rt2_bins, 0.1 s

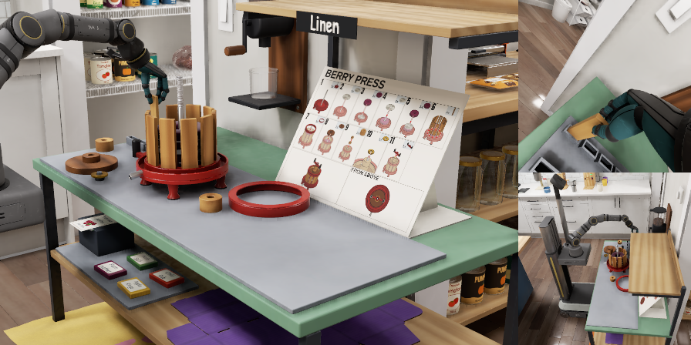R 637 249 127, -4 0 -100, 100 0 -4, 7, tips 13 29 105, 18 48 106, 4 48 106. Base. Camera -362 -1557 558, 57 76 -30, 80 -60 0

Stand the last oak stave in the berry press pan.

0 128 128 128 128 128 128 255 128 128 128 128 128 128 128 128 128 128 128 128
